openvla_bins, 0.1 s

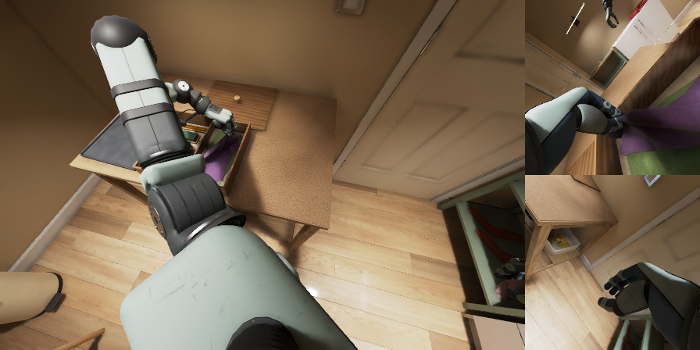R 470 207 332, 0 50 87, 7 -87 50, 15, tips 13 26 104, 18 53 105, 3 54 105, -11 53 102. L -118 -154 653, 29 55 79, -93 -5 37, 0, tips 12 -31 106, 21 -38 104, 4 -40 107, -8 -36 46. Base. Head 48 60. Camera 567, 0 -50 -86

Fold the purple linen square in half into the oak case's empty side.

128 128 128 128 128 128 49 128 128 128 128 128 128 128 128 128 128 128 128 125 127 132 128 128 128 1 128 128 128 128 128 128 128 128 128 128 128 128 128 128 128 128 128
